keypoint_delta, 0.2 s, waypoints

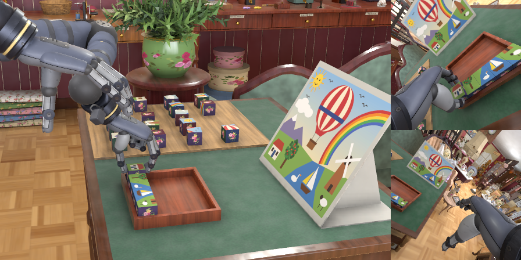R -159 265 773, 20 98 5, 95 -21 24, 96, tips 15 -12 123, 21 106 124, 4 106 125, -13 107 122, -28 104 102. L -128 523 1160, -1 100 8, -98 1 -21, 36, tips 15 -20 124, 24 -71 125, 6 -70 125, -10 -43 56, -22 -41 51. Camera 578, 1 35 94, 100 -2 0

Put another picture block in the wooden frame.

R501500500499499500499500499 L498510500515500503486500496t500489498i499505499m500504499r500501500l500500500
